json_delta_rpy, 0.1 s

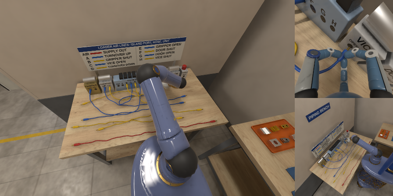R 650 -110 61, 74 25 -63, 32 -95 1, 10, tips 0 -15 132, 9 5 132, -12 7 132. Base. Head -12 52. Camera 14 135 711, 60 -13 -79, -21 -98 0

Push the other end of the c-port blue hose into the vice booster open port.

{"arm": {"position": {"x": 2.2, "y": 0.6, "z": 0.0}, "grip": 0.00}}
